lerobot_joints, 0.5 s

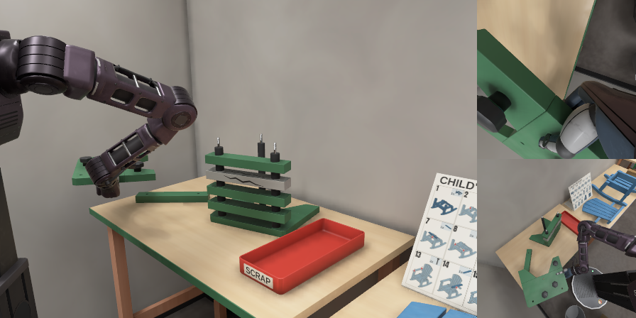R joints 61 51 -122 120 153 65 114, 453 -154 920, 98 19 9, 9 3 -100, 16, tips 13 15 104, 18 43 106, 3 43 106, -11 43 102, -23 42 91. Torso joints 765. Base. Camera -755 -532 1290, 97 -1 -26, -2 -100 -4
{"j1.pos": 61.2, "j2.pos": 50.8, "j3.pos": -122.3, "j4.pos": 119.8, "j5.pos": 152.6, "j6.pos": 65.1, "j7.pos": 114.0, "grip.pos": 20, "thumb_x.pos": 13.0, "thumb_y.pos": 14.5, "thumb_z.pos": 103.7, "index_x.pos": 17.7, "index_y.pos": 43.1, "index_z.pos": 105.8, "middle_x.pos": 3.1, "middle_y.pos": 43.1, "middle_z.pos": 106.3, "ring_x.pos": -10.7, "ring_y.pos": 43.1, "ring_z.pos": 102.2, "little_x.pos": -23.1, "little_y.pos": 42.0, "little_z.pos": 91.1, "t1.pos": 765.4, "forward.pos": 0.0, "left.pos": 0.0, "turn_left.pos": 0.0}

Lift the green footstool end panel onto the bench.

{"j1.pos": 25.2, "j2.pos": 36.9, "j3.pos": -86.0, "j4.pos": 105.4, "j5.pos": 148.1, "j6.pos": 81.0, "j7.pos": 106.6, "grip.pos": 1, "thumb_x.pos": 15.4, "thumb_y.pos": 52.7, "thumb_z.pos": 89.7, "index_x.pos": 14.3, "index_y.pos": 11.4, "index_z.pos": 85.9, "middle_x.pos": 5.9, "middle_y.pos": 17.2, "middle_z.pos": 86.4, "ring_x.pos": -9.5, "ring_y.pos": 37.4, "ring_z.pos": 99.1, "little_x.pos": -22.1, "little_y.pos": 41.2, "little_z.pos": 91.3, "t1.pos": 765.9, "forward.pos": 0.0, "left.pos": -0.2, "turn_left.pos": 0.0}
